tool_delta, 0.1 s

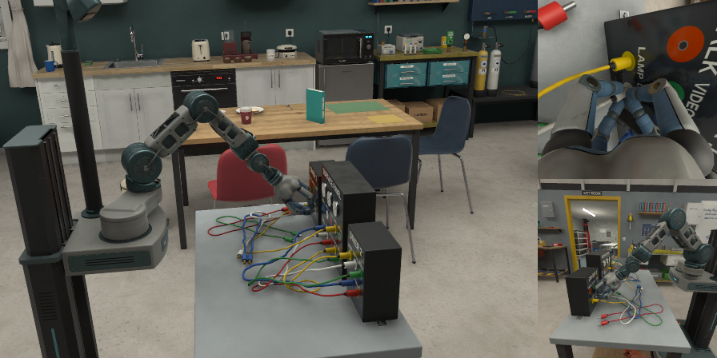R 124 786 1814, 70 71 6, 56 -50 -66, 12, tips 0 -22 156, 9 0 151, 0 9 151, -20 0 156. Base. Camera 862, -1 35 94, 100 3 0

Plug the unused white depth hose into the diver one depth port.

R500500500501499500504t500498500i502500500m500503500r497500500 B500500500
